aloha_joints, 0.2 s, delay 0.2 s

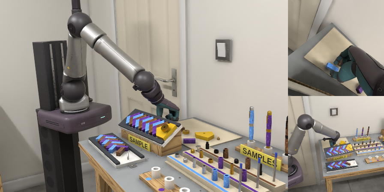R joints 21 34 27 99 30 43 -95, 524 113 892, 0 0 -100, 27 96 0, 10, tips 15 29 124, 15 64 126, 6 43 74, -10 40 66, -21 39 59. Torso joints 610. Base. Camera 1246 -856 1295, -64 74 -22, 76 65 -4
[0.365, 0.588, 0.480, 1.731, 0.531, 0.753, -1.651, 0.10, 0.015, 0.029, 0.124, 0.015, 0.064, 0.126, 0.006, 0.043, 0.074, -0.010, 0.040, 0.066, -0.021, 0.039, 0.059, 0.610, 0.000, 0.000, 0.000]

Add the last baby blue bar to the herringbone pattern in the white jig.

[0.364, 0.603, 0.482, 1.737, 0.533, 0.734, -1.661, 0.01, 0.015, 0.034, 0.124, 0.016, 0.055, 0.126, 0.006, 0.043, 0.074, -0.010, 0.040, 0.066, -0.021, 0.039, 0.059, 0.610, 0.000, 0.000, 0.000]
